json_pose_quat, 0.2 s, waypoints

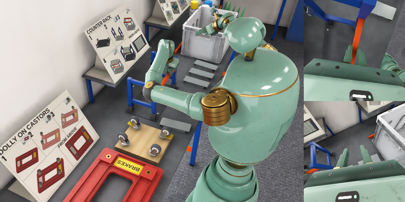R 532 -402 305, 82 0 -58, -1 -100 0, 36. L 517 -87 176, 8 -31 -95, -97 -25 0, 13. Base. Camera -228 993 1074, 48 -60 -64, -77 -63 1
{"right": {"position": [0.532, -0.402, 0.305], "rotation": [0.001, 0.888, -0.003, 0.459], "gripper": 0.036}, "left": {"position": [0.517, -0.087, 0.176], "rotation": [0.100, 0.780, -0.605, 0.127], "gripper": 0.013}, "base": [0.000, 0.000, 0.000]}

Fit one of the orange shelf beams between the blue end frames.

{"right": {"rotation": [0.001, 0.889, -0.004, 0.458]}, "left": {"position": [0.516, -0.086, 0.173], "rotation": [0.100, 0.781, -0.604, 0.125], "gripper": 0.000}}
